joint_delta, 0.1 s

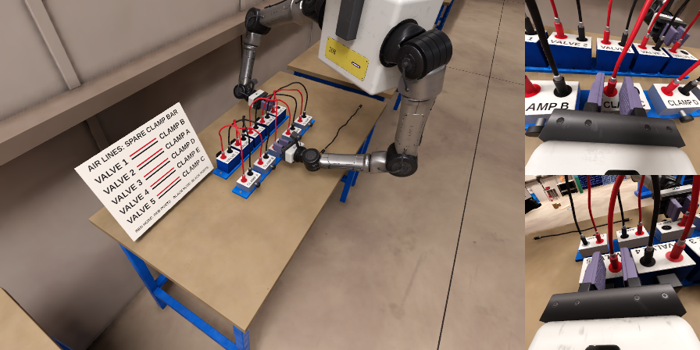R joints 30 69 -99 84 -24 81 -155, 156 -368 98, -45 89 -9, 89 45 0, 26. L joints -13 8 -45 92 105 -23 68, 249 -120 68, 37 -93 -9, -93 -37 0, 26. Torso joints 549. Base. Camera 772 719 885, -33 -62 -71, -89 46 1

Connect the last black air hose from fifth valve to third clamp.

R490537506520512470492500 L510526478520474505520500
